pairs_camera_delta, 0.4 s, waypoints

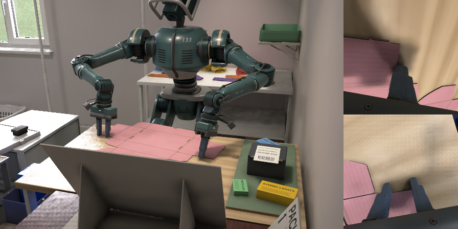R -297 84 1496, -6 98 21, -88 -15 45, 34. L 112 149 1291, -21 98 5, -44 -5 -90, 0. Base. Camera 594, -2 -94 -34

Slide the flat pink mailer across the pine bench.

R: position x=+1 y=-8 z=+0 rotation rx=+1.0 ry=+0.2 rz=-0.6 grip=+40 | L: position x=+0 y=-11 z=+1 rotation rx=+0.9 ry=+0.2 rz=-0.2
